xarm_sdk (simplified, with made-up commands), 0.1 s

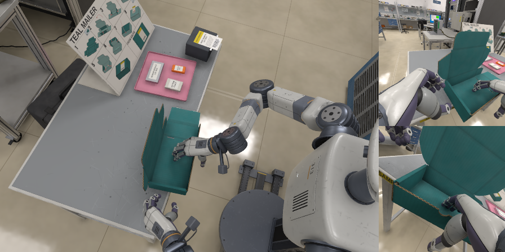R 470 -57 11, 11 15 -98, 99 11 13, 93, tips 15 -6 124, 21 100 125, 4 104 125, -13 101 122, -28 101 104. L 496 133 114, 0 -68 -73, -100 7 -7, 40, tips 15 -19 124, 21 -73 125, 4 -76 125, -12 -75 122, -28 -77 109. Base. Camera 435 288 994, 7 -44 -89, -95 -30 7
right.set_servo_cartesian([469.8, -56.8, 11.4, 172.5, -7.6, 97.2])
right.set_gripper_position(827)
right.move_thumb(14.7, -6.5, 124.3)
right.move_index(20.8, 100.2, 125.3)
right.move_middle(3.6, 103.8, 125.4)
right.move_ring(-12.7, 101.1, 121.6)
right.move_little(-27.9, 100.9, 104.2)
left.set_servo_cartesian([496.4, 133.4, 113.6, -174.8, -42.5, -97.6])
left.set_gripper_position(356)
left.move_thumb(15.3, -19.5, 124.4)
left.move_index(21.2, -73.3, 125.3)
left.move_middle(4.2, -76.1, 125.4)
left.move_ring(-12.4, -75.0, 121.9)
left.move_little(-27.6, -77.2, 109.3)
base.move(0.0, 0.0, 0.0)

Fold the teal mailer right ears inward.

right.set_servo_cartesian([468.6, -57.8, -2.3, 175.9, -7.8, 96.4])
right.set_gripper_position(697)
right.move_middle(1.6, 88.8, 127.4)
right.move_ring(-12.7, 101.4, 121.6)
right.move_little(-27.8, 100.8, 104.2)
left.set_servo_cartesian([527.0, 145.5, 117.5, -177.7, -47.0, -92.5])
left.set_gripper_position(347)
left.move_thumb(15.3, -19.7, 124.6)
left.move_index(21.0, -74.3, 125.3)
left.move_middle(4.3, -74.9, 125.7)
left.move_ring(-12.4, -75.4, 121.9)
left.move_little(-27.6, -77.0, 109.3)
